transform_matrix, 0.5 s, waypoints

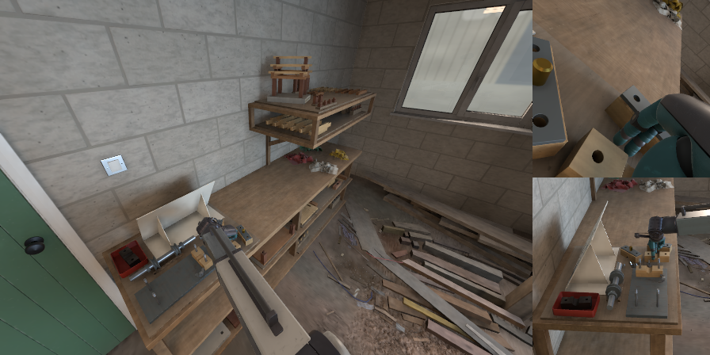R 701 -162 844, 0 0 -100, 17 -98 0, 51, tips 15 15 122, 24 82 123, 6 80 123, -8 32 78, -18 32 70. Base. Camera 24 115 1685, 66 -53 -53, -62 -78 0
matrix: 0.985 0.173 0.005 0.701 0.173 -0.985 -0.001 -0.162 0.004 0.002 -1.000 0.844; gripper: 0.051; thumb: 0.015 0.015 0.122; index: 0.024 0.082 0.123; middle: 0.006 0.080 0.123; ring: -0.008 0.032 0.078; little: -0.018 0.032 0.070
base: 0.000 0.000 0.000

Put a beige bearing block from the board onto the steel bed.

matrix: 0.985 0.173 0.005 0.701 0.173 -0.985 -0.001 -0.162 0.005 0.002 -1.000 0.838; gripper: 0.033; thumb: 0.016 0.026 0.121; index: 0.024 0.070 0.123; middle: 0.006 0.067 0.121; ring: -0.008 0.031 0.075; little: -0.017 0.032 0.068
